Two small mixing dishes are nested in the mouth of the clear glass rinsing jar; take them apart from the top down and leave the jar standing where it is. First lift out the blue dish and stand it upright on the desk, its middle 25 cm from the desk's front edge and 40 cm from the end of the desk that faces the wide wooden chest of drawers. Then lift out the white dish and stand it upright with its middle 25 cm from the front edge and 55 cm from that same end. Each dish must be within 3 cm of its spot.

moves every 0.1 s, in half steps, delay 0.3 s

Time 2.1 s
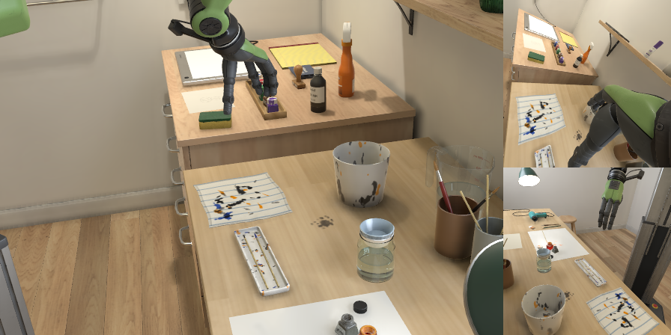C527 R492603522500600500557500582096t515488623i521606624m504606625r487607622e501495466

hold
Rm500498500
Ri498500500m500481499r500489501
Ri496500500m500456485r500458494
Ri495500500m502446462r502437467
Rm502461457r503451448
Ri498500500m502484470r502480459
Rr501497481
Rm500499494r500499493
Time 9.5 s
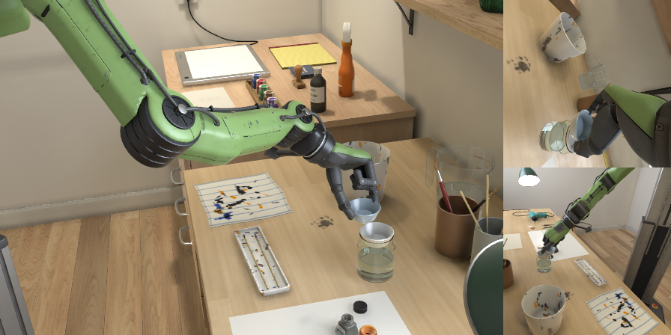C527 R543648492534587464573500569038t515510624i515582625m506545563r490542556e463583440

R436526581500472500500
R448558564501474502500
R466584540500480500500
R483596517500486500500
R493590503500492500500
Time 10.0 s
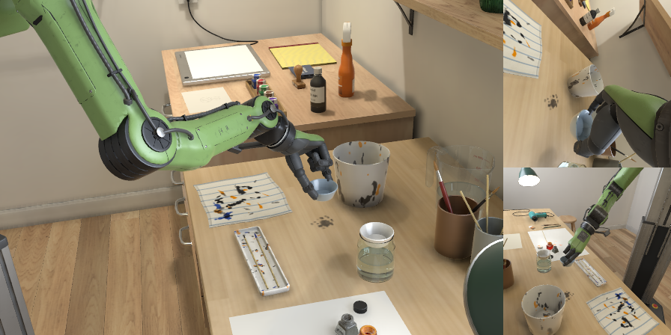C527 R525651517544587477547500588038t515510624i515582625m506545563r490543556e450593450

R497574499500494500500
R498552501
R498536501
R498520501
R497508499500500500500
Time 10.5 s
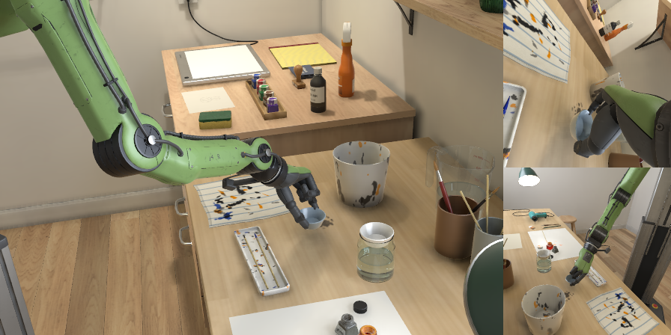C527 R522671520546587481538500593038t515510624i515582625m506545563r490543556e447596459

hold
hold
hold
Rt500506500i500494500
Rt501500500i500499500
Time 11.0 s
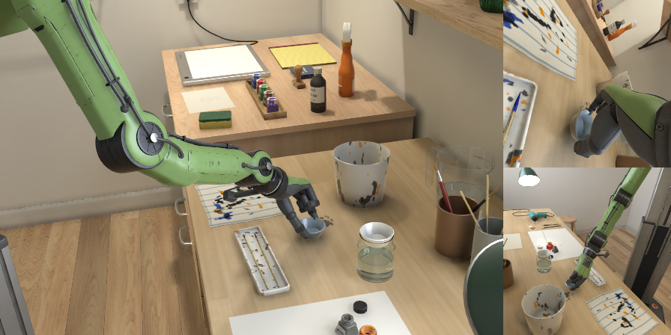C527 R522676521546587481537500593038t515510624i515582625m506545563r490543556e447597462

Rt500498500i500501500
Rt500497500i500502500
Rt500497500i500503500
Rt500493500i500508500m500499503r500499502
Ri500508500m500499507r500499505
Rm500498507r500498507
Rm500500506r500498506
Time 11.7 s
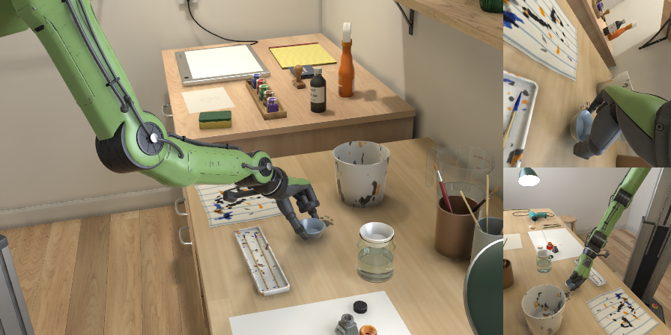C527 R521677520546587481537500593043t515507624i515585625m506545563r490543556e447597462

Rm500500504r500499505
R500490500m500500503
R502472499500502500500m500500502
R510448489502506499500
R524428471500512500500
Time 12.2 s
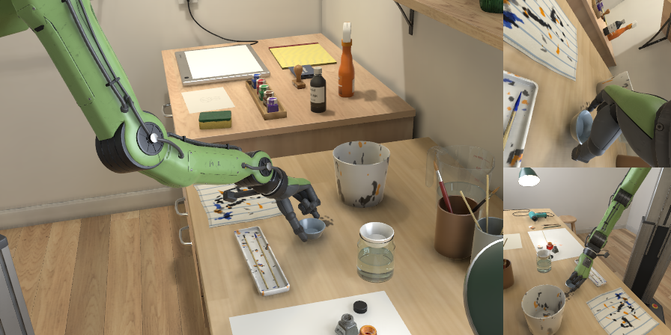C527 R521677520546587481537500593052t514501624i515592625m506543572r490540564e447597462

R538424454500518500500
R550432437500524500500
R558444426500530500500
R564448424500532500500
R563456427500534500500
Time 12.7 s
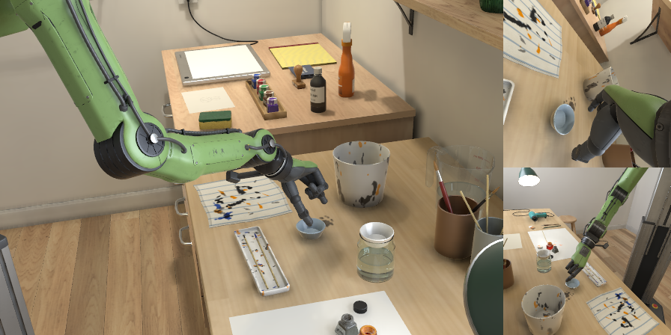C527 R526663515545587478545500590052t514501624i515592625m506543574r490540566e450594452

R563468427500534500500
R558482431498532501500
R551492439498528501500
R538498454500520500500
R527500468500514500500
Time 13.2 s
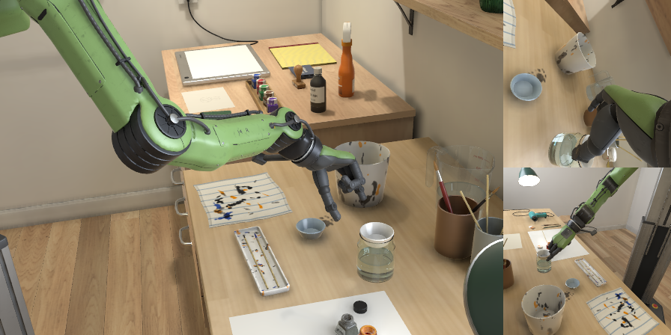C527 R541651495536587467568499573052t514501624i515592625m506543574r490540566e461585442

R518498481500508500500
R508498489500504500500
R504498494
R501500497
hold
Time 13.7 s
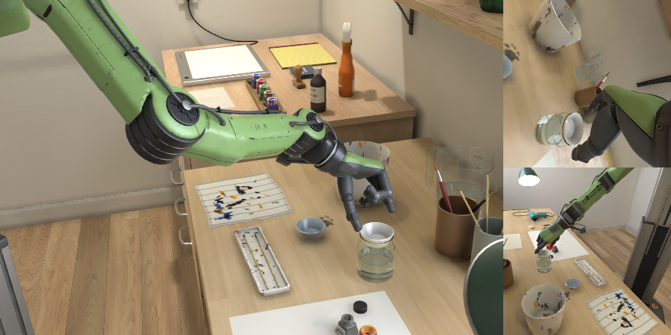C527 R550650484530587461580500560052t514501624i515592625m506543574r490540566e466581441

hold
hold
R500510500498496501500
R498520501498492501500
R498526501500490500500
R500526500500490500500
